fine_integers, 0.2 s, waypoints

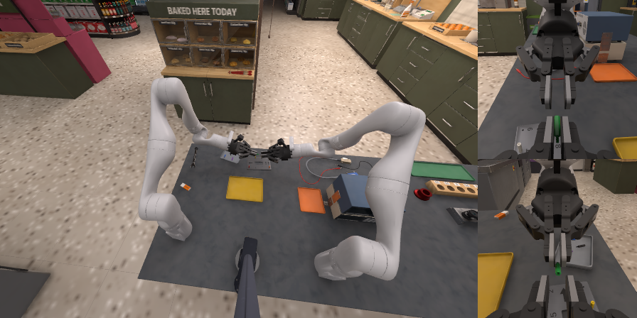R 519 -1 125, -5 94 -34, 100 5 0, 16. L 516 73 123, 5 -96 -28, -100 -6 0, 6. Camera -86 17 820, 61 14 -78, 22 -98 0
51945,-99,12486,-14197,-14887,-9880,1599,51601,7278,12337,14618,-13838,10962,590

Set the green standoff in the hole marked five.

51958,22,12434,-14207,-14874,-9899,1599,51589,7293,12362,14624,-13834,10965,750
